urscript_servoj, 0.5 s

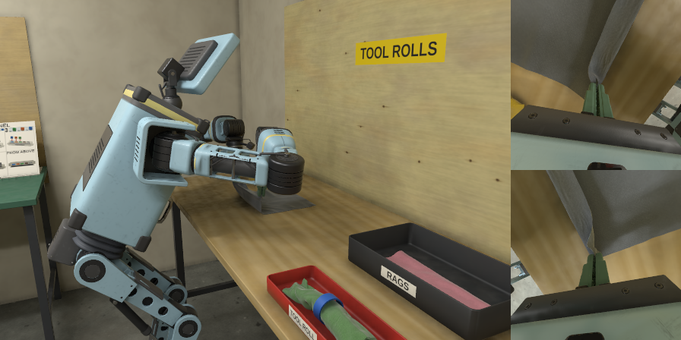R joints 110 44 -76 125 91 -89 1, 403 -125 79, -5 20 -98, 98 -17 -9, 3. L joints 109 38 -76 126 89 -89 12, 389 94 75, -5 -20 -98, -96 -26 10, 2. Torso joints 347. Base. Camera -137 -1403 501, 37 90 -24, 92 -38 -2
servoj([1.9155, 0.7597, -1.3289, 2.1799, 1.5957, -1.5500, 0.0162]) # right
rq_move(249) # right
servoj([1.8988, 0.6639, -1.3318, 2.1944, 1.5556, -1.5603, 0.2123]) # left
rq_move(250) # left
set_torso([0.347])
set_base([0.000, 0.000, 0.0000])

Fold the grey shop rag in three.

servoj([1.9445, 0.6996, -1.3782, 2.0896, 1.5146, -1.5712, 0.1581]) # right
rq_move(242) # right
servoj([1.9189, 0.6158, -1.3682, 2.1064, 1.4762, -1.5999, 0.3678]) # left
rq_move(244) # left
